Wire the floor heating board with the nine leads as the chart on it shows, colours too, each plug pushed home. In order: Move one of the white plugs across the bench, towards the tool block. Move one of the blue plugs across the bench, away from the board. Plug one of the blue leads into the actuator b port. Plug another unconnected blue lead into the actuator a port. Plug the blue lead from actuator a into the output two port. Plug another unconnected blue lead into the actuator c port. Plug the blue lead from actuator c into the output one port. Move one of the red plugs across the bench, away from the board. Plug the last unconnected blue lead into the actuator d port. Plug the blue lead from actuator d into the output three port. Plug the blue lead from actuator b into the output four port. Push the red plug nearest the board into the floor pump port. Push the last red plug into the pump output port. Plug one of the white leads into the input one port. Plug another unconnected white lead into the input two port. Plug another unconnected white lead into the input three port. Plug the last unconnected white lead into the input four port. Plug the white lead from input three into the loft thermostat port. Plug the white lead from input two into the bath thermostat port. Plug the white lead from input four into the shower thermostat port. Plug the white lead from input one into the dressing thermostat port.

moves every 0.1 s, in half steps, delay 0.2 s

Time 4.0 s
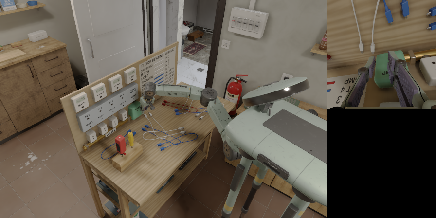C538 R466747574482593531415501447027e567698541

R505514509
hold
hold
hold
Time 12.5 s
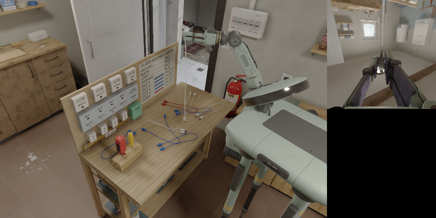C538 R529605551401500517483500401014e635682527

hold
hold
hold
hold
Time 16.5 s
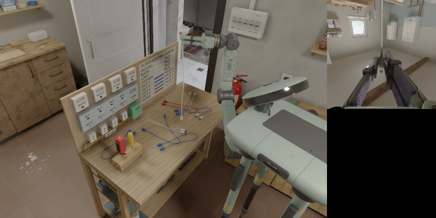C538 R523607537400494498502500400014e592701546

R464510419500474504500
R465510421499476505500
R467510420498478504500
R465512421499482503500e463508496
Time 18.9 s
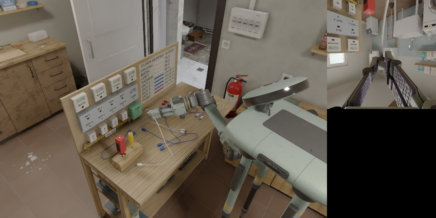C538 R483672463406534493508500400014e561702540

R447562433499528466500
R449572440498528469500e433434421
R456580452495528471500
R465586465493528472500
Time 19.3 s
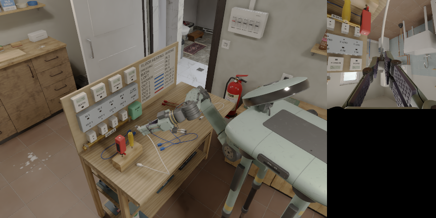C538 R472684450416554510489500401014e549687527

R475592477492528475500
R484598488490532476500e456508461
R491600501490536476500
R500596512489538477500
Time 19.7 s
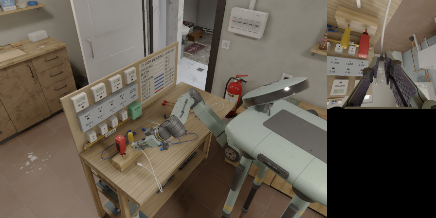C538 R465704444433570524467500406014e536682513

R505596520488542479500e477522488
R512594532486546480500e487520498
R519586540483548482500e492534514
R527582551481550483500e500542528
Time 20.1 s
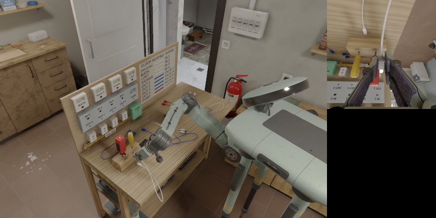C538 R466728448458584535436500423014e529687508

R532570558483548487500e512538537
R537560567484550488500e528522544
R540556572482554489500e542504548
R539556575482558492500e546512552
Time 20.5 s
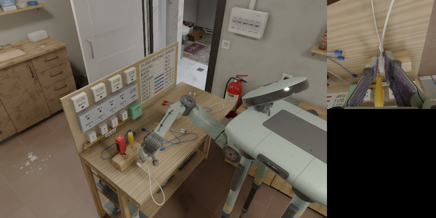C538 R472744461481592535412500453014e531695516

R534560570484556496500e542534552
R527572566486550496500e537544548
R517572553490534499500e531540537
R507560535496514500500
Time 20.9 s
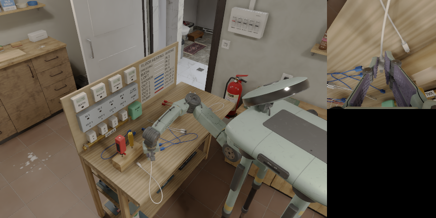C538 R480758476498596527400500493014e541700527

R503546521
R502526511
R500512507
R499504503
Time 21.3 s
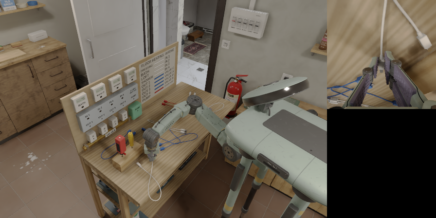C538 R481769482500597526400500499014e544706531

hold
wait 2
R500500500500500500514
hold
hold
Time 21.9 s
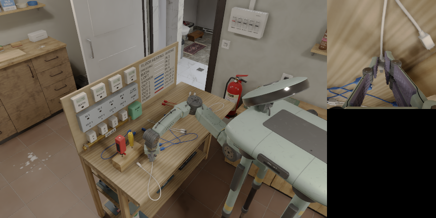C538 R481769482500597526400500499014e544707531

hold
hold
hold
R500496500
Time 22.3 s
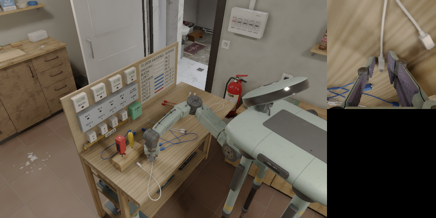C538 R481769482500597526400500499028e544707531

R504474500
R510450508500498500500
R507442544500486500500e540470516
R500446583500472500500e561476529
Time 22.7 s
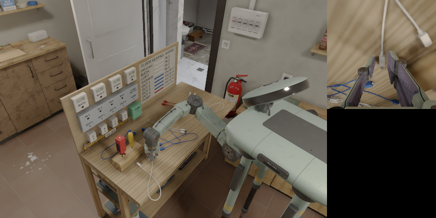C538 R481765482500597526400500499028e544706531

R491458607500460500500e572494537
R485472613500450500500e569508534
R479484614500444500500e561516529
R472490618502440499500e555522526
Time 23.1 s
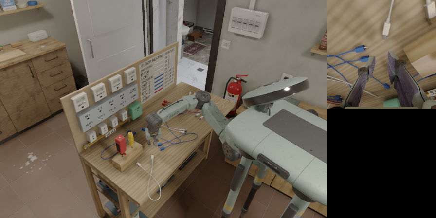C538 R481755501494597524403500475028e556701537

R465500615503440501500e542524520
R462506613501442502500e530528515
R462516606501450502500e515530510
R462524598501456502500e503528505
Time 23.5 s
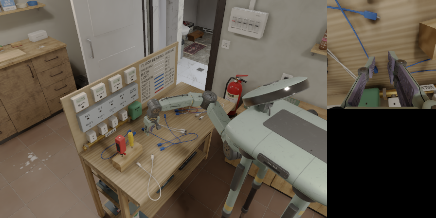C538 R474753527484597519424500435028e568706543

R472532574503468501500
R484532544503482501500
R492522518
R496508505501498502500
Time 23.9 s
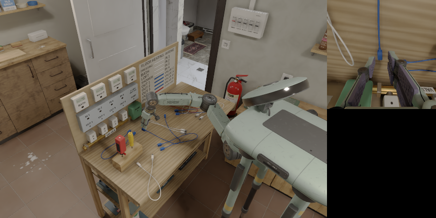C538 R467759547479597514446500416028e569713545

hold
hold
hold
hold
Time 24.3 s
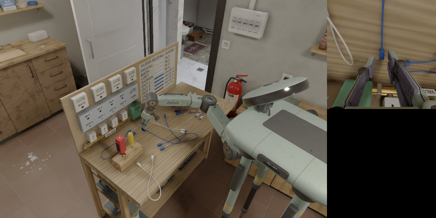C538 R467760547478597514447500415028e569714545

R500522500
R499540498
R499540498
R500528500
R500518500
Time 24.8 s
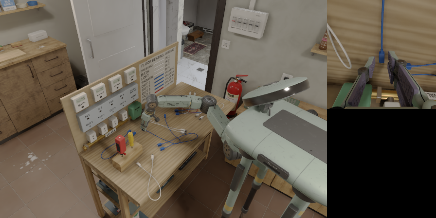C538 R467766547478597514447500415028e570718545

R500510500500500500473
R500504500
hold
hold
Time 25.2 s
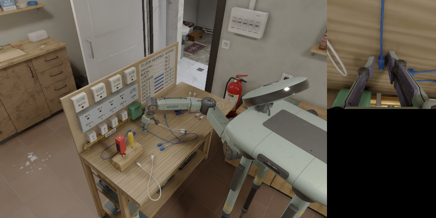C538 R466769547478597514447500415028e570719545

hold
hold
R500494500
R503470498e502478499
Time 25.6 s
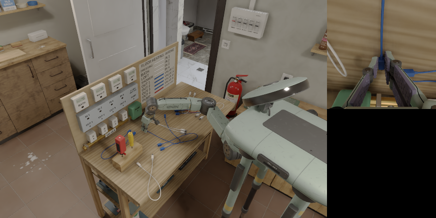C538 R467769547478597514447500415014e570719545

R508442493500496500500e506464499
R522418482500482500500e522462501
R538410471499464498500e537464504
R555418459499446498500e548474507
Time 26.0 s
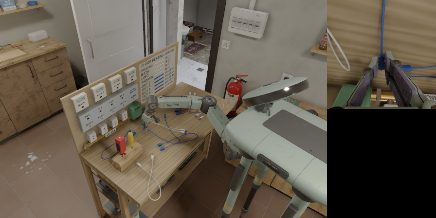C538 R467763546478596514448500415013e570715545

R567430447499432498500e561486509
R575448438499420498500e561500509
R581464432499412498500e561516509
R587482426499406498500e553532508
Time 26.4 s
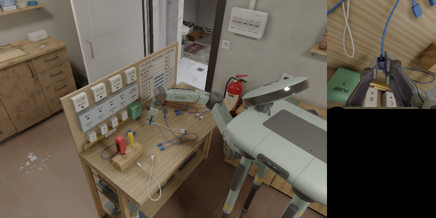C538 R479745538474596505483501401013e581709547

R587498426498404497500e543542507
R584516426498406497500e531548505
R579532426498410497500e534536503
R573552430499418498500e535528500
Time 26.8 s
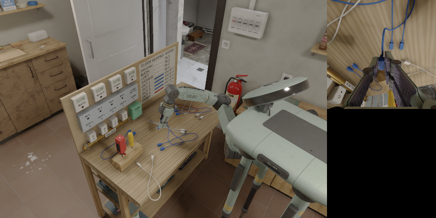C538 R500740520478597486558501418013e595718549

R563570438499428498500e526540501
R550584450496446498500e522554499
R536592463497464499500
R521580476500482500500
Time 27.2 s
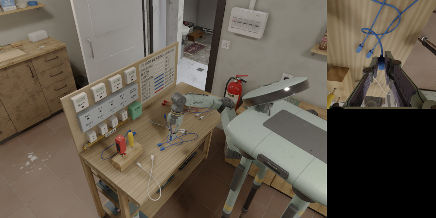C538 R513750507488597478591501459013e600723549

R512564488
R505534497
hold
hold
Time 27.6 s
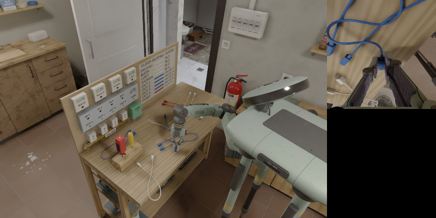C538 R519768501493597475597500475013e604735548

hold
hold
R500500500499500498514
hold
R500500500500500500500
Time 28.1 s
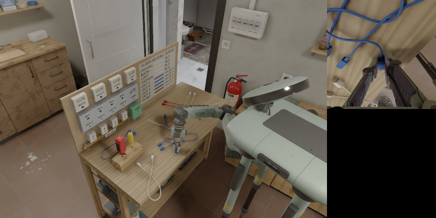C538 R519769501493597475597500475014e604736548

hold
R500496500
R506474499
R517448502e511470503
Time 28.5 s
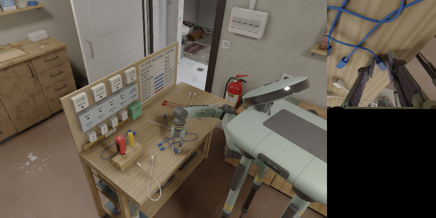C538 R519769501494597475597500475027e604736548

R537436532e546454499
R553436564e576442491
R562446582e595432480
R564460586e589444474
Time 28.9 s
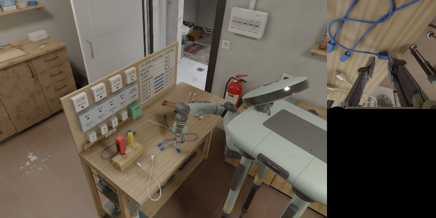C538 R523760504493597475597500475027e608729548

R550474570e565460476
R534484550e544466481
R515492526e522476490
Re507486496
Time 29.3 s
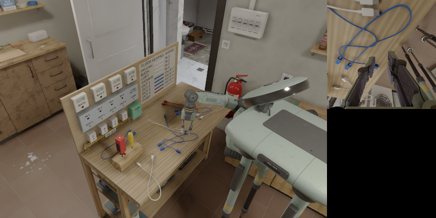C538 R537750522493597475597500475027e628716542

hold
hold
hold
B502505505
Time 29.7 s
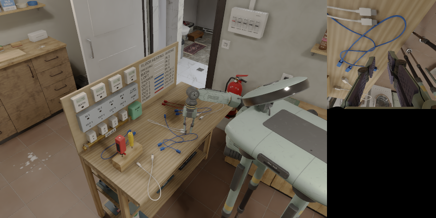C538 R538749525493597475597500475027e629714541

B504513515
B507522525
B510529533
B511534538
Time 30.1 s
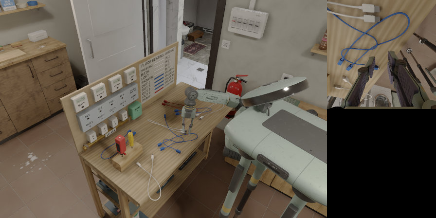C538 R534749522494597475597500477027e624714540

B511535540
B511534538
B510531534
B508524528
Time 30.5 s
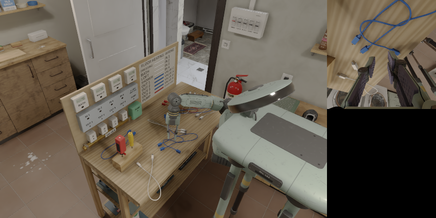C538 R508749505497597474599500488027e596714534

B506517520
B503508510
hold
hold
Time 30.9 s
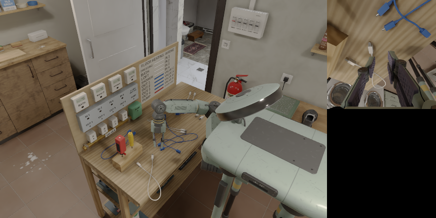C538 R488749490499597475600500497027e573714526

hold
R500500500
hold
hold
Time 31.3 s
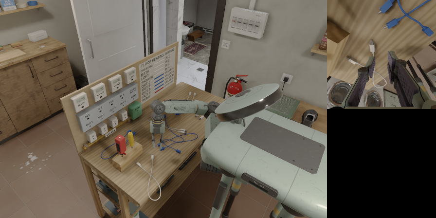C538 R489749490499597474600500497027e574714526

R505486513500514500500
R512476528500530500500
R518484543500548500500e552486486
R521504555500562500500e565490481
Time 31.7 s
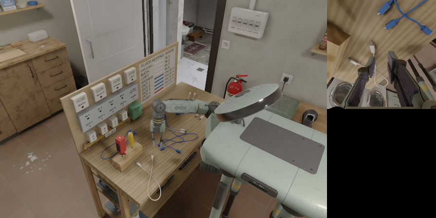C538 R489747492497597475599500489027e575714526

R516524560500572500500e569498479
R515536561500580500500e568504477
R513544555500576500500e559504477
R511544547500564500500e544504481
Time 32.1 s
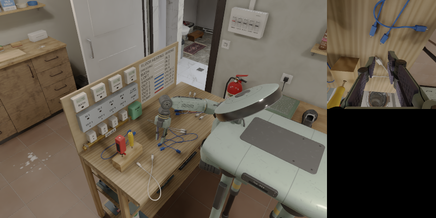C538 R493750504486597479582500443027e588712522

R508542537500550500500
R505534525501532502500
R503520512503516501500
hold
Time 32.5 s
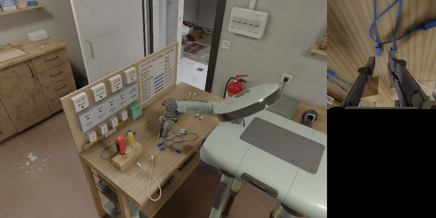C538 R495759513478597486550499413027e598713518

R500500500500500500500
hold
R500502500500496500500
R498514504500482500500
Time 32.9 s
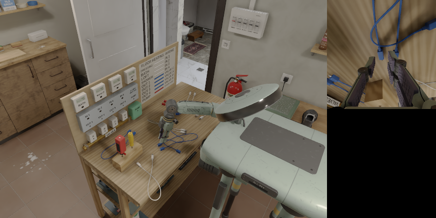C538 R495760514477597488546500411027e599714518

R494528506500468500500
R496536505500476500500e488520507
R498536501
R502524499
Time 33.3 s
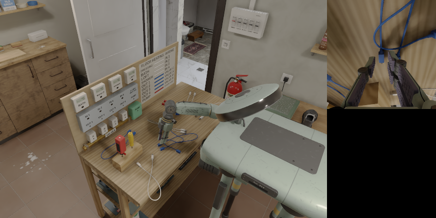C538 R495766515479596484560500420027e597719519

R502514499502500499473
hold
hold
hold
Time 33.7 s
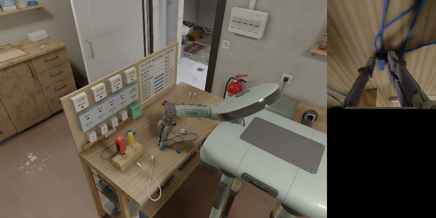C538 R495769515480597485560500420025e597720519

hold
hold
R500496500
R503472501
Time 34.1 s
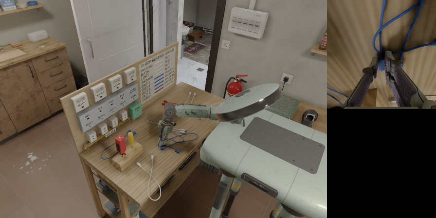C538 R495769515480597485560500420014e597720519

R508442502
R527416507e518460487
R548402511e533452476
R567400519e546462468
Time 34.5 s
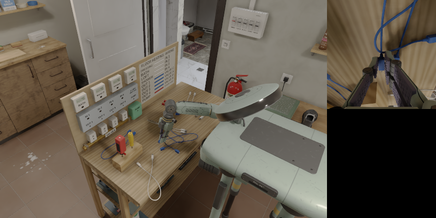C538 R496761515479597485560500420014e597718519

R574406524497500499500e545470467
R573402522e541466467
R562398515e528462472
R548386507498502504500e518458476
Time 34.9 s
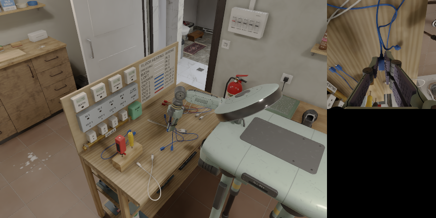C538 R511739519479597485560500420014e607709512

R531384498492506510500e510462481
R518378494487510517500e504464484
R503380489484514523500e500470488
R490376487482516529500e498474492
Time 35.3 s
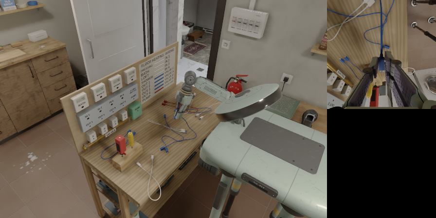C538 R520714520473595482557500418014e611700507

R482376485480518533500e496476493
R473380486479520535500e497482495
R468378484479520540500e499484494
R463378484481520543500e488504512
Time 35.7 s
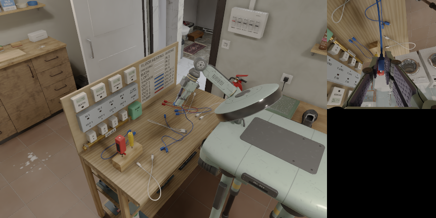C538 R518687517451583474546500411014e611694504

R457378486482522545500e479518524
R450380485483520547500e471522531
R450386485485518546500
R447382485488518546500
